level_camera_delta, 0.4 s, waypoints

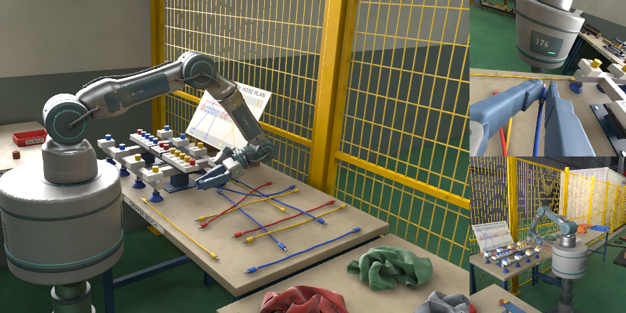R -93 643 1481, -85 43 -30, -33 0 94, 11. Base. Camera 1599, 1 34 94, 100 -4 0

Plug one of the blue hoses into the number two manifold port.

R524345507516460472489 B500500500
